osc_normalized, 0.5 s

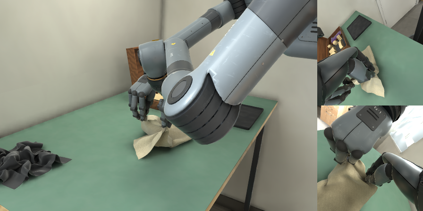R 512 56 882, 0 14 -99, 4 99 14, 0, tips 16 37 124, 24 50 125, 6 50 125, -14 43 56. L 412 65 887, 2 21 -98, 11 97 22, 0, tips 17 -35 123, 24 -49 124, 6 -47 124, -14 -42 56. Base. Camera 42 745 1224, 48 -81 -34, -85 -52 4

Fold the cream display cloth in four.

[-0.014, -0.213, 0.045, 0.138, -0.002, -0.003, 1.00, 0.000, 0.000, 0.000, 0.000, 0.000, 0.000, 0.000, 0.000, 0.000, 0.000, 0.000, 0.000, -0.011, -0.190, 0.046, 0.195, -0.017, 0.065, 1.00, 0.000, 0.000, 0.000, 0.000, 0.000, 0.000, 0.000, 0.000, 0.000, 0.000, 0.000, 0.000, 0.000, 0.000, 0.000]
